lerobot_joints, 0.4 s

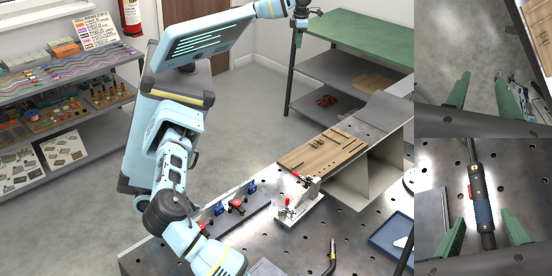R joints 80 100 -93 72 149 -58 -94, 334 -675 78, 48 39 -78, 64 -77 1, 56. L joints 135 40 -99 53 102 -109 7, 572 407 381, 0 0 -100, -10 -99 0, 40. Torso joints 472. Base. Camera 100 -1292 1125, 2 80 -59, 100 -4 -2
{"right_j1.pos": 80.0, "right_j2.pos": 99.9, "right_j3.pos": -92.8, "right_j4.pos": 71.7, "right_j5.pos": 149.3, "right_j6.pos": -57.7, "right_j7.pos": -94.3, "right_grip.pos": 51, "left_j1.pos": 135.0, "left_j2.pos": 40.0, "left_j3.pos": -99.1, "left_j4.pos": 52.6, "left_j5.pos": 101.7, "left_j6.pos": -109.1, "left_j7.pos": 7.0, "left_grip.pos": 36, "t1.pos": 471.6, "forward.pos": 0.0, "left.pos": 0.0, "turn_left.pos": 0.0}

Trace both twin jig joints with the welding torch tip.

{"right_j1.pos": 78.3, "right_j2.pos": 95.2, "right_j3.pos": -96.3, "right_j4.pos": 71.7, "right_j5.pos": 152.6, "right_j6.pos": -51.6, "right_j7.pos": -96.2, "right_grip.pos": 51, "left_j1.pos": 135.0, "left_j2.pos": 40.0, "left_j3.pos": -99.1, "left_j4.pos": 52.7, "left_j5.pos": 101.7, "left_j6.pos": -109.1, "left_j7.pos": 7.0, "left_grip.pos": 36, "t1.pos": 471.6, "forward.pos": 0.0, "left.pos": 0.1, "turn_left.pos": 0.0}
